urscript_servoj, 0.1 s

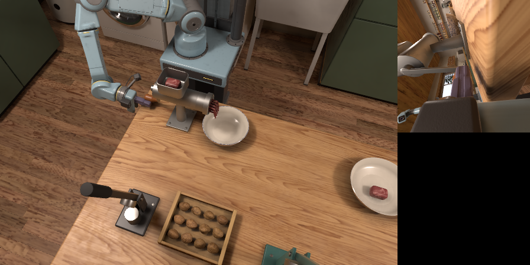R joints 51 59 33 113 23 81 -85, 472 -20 26, -1 99 -12, 0 -12 -99, 0. Torso joints 531. Base. Camera 1071 413 959, -50 -18 -85, -35 94 0
servoj([0.8987, 1.0357, 0.5755, 1.9690, 0.4050, 1.4154, -1.4898])
rq_move(255)
set_torso([0.531])
set_base([0.000, 0.000, 0.0000])

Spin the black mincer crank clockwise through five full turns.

servoj([0.9767, 0.9489, 0.5701, 2.1437, 0.4071, 1.3949, -1.5655])
set_torso([0.530])
